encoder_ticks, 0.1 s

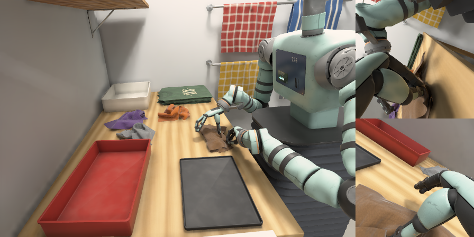R joints 4 14 -32 135 18 -84 65, 388 -58 822, 22 35 -91, 97 3 24, 81, tips 13 -11 103, 18 88 105, 4 90 105. L joints 28 50 -60 129 53 -26 -25, 312 3 800, 35 -47 -81, 13 88 -46, 0, tips 11 -36 103, 15 -46 105, 4 -45 104. Torso joints 209. Base. Camera 551 714 1258, -4 -90 -43, -100 7 -5
2096,2207,1683,3590,2255,1096,2790,81,13,-11,103,18,88,105,4,90,105,2369,2615,1369,3515,2650,1757,1759,0,11,-36,103,15,-46,105,4,-45,104,209,0,0,2048

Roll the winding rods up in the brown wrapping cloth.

2095,2192,1667,3582,2245,1093,2792,81,13,-11,103,18,89,105,4,90,105,2369,2615,1369,3515,2650,1758,1759,0,16,-58,92,17,-30,97,4,-38,101,209,0,0,2048
